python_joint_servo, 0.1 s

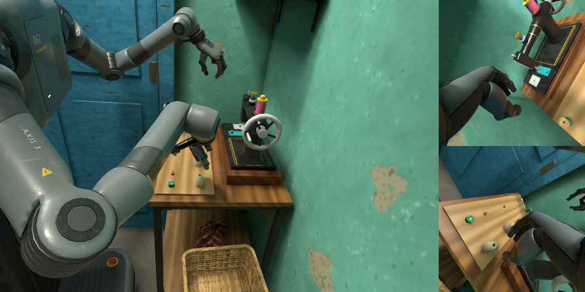R joints 30 47 -48 121 63 -57 -44, 489 -24 108, 33 6 -94, -15 99 1, 34, tips 17 22 123, 26 72 125, 6 73 124, -13 40 66. L joints 21 48 -1 116 44 -86 -10, 592 351 284, 17 30 -94, -87 49 0, 31, tips 17 -22 123, 26 -70 124, 6 -71 124, -13 -40 67. Torso joints 659. Base. Camera 332 -662 548, 26 82 -50, 96 -25 10
right.servo_j([0.529, 0.823, -0.839, 2.103, 1.104, -0.995, -0.762])
right.gripper.move(0.034)
right.move_thumb(0.017, 0.022, 0.123)
right.move_index(0.026, 0.072, 0.125)
right.move_middle(0.006, 0.073, 0.124)
right.move_ring(-0.013, 0.040, 0.066)
left.servo_j([0.366, 0.841, -0.013, 2.028, 0.766, -1.510, -0.171])
left.gripper.move(0.031)
left.move_thumb(0.017, -0.022, 0.123)
left.move_index(0.026, -0.070, 0.124)
left.move_middle(0.006, -0.071, 0.124)
left.move_ring(-0.013, -0.040, 0.067)
torso.move(0.659)
base.move(0.000, 0.000, 0.000)

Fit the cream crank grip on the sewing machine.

right.servo_j([0.489, 0.821, -0.871, 2.081, 1.082, -0.946, -0.825])
right.gripper.move(0.035)
right.move_thumb(0.017, 0.021, 0.123)
right.move_index(0.025, 0.072, 0.125)
right.move_ring(-0.013, 0.040, 0.067)
left.servo_j([0.366, 0.841, -0.014, 2.026, 0.766, -1.508, -0.172])
left.move_thumb(0.017, -0.023, 0.123)
left.move_ring(-0.013, -0.040, 0.066)
